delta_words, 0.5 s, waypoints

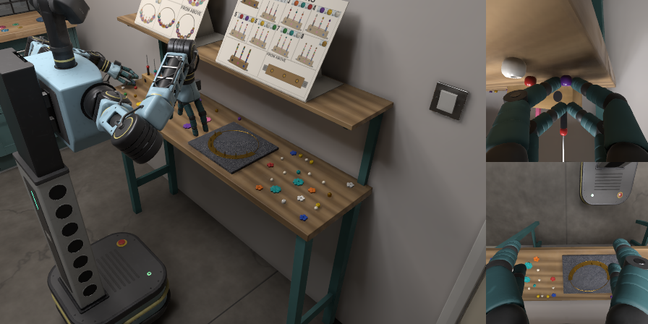R -165 635 1095, 0 100 0, -67 0 74, 112, tips 19 -66 131, 19 66 131, -19 66 131, -19 -66 131. L -538 879 1927, 82 55 17, -21 1 98, 10, tips 18 12 131, 19 -14 131, -19 -7 129, -19 7 129. Base. Camera 1706, 0 58 81, 100 -1 0

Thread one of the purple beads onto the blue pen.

R away 1r500500500 L right 11 up 70 away 2 ccw 2 close 10t500496498i500506498m500499501r500502500 B500500500
